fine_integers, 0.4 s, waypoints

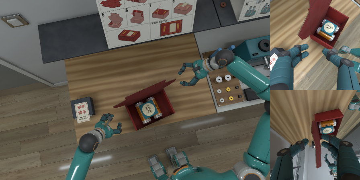R 586 -202 254, 9 57 -82, -99 17 1, 35, tips 0 -27 145, 12 25 146, -12 26 146. L 527 206 233, 20 -45 -87, -88 -47 5, 37, tips 0 29 145, 12 -26 146, -12 -25 146. Base. Camera 470 116 1193, 16 -7 -98, -41 -91 0
58608,-20237,25418,-16927,20081,5461,3506,0,-2658,14514,1151,2541,14623,-1152,2573,14643,52713,20620,23341,23925,-14098,5975,3737,0,2903,14525,1151,-2576,14636,-1152,-2513,14649,0,0,0

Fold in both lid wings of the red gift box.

58691,-20171,25386,-16929,20086,5463,3547,0,-2756,14526,1152,2577,14631,-1152,2554,14651,57594,21705,26341,21050,-16943,6338,3222,0,2671,14551,1152,-2648,14658,-1151,-2567,14672,-3,-8,5
